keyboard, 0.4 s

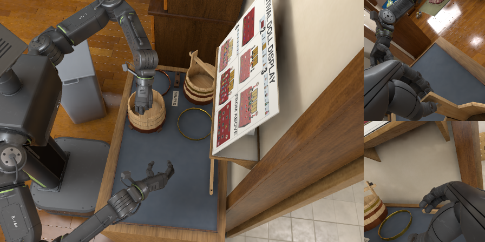R -13 967 329, 8 49 87, 100 -6 -6, 43, tips 12 12 105, 20 67 105, 6 67 106, -8 34 55, -18 33 50. L -92 966 551, 3 100 -1, 10 0 99, 8, tips 13 -27 105, 20 -48 105, 6 -48 106, -8 -36 47, -18 -35 43. Base. Camera 1183, 6 89 46, 100 -6 0

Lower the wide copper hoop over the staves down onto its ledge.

R> x1 L> r32 s1 z13 thumb 0 4 0 index 0 -5 1 middle 0 -6 0 ring 0 2 5 little -1 0 3
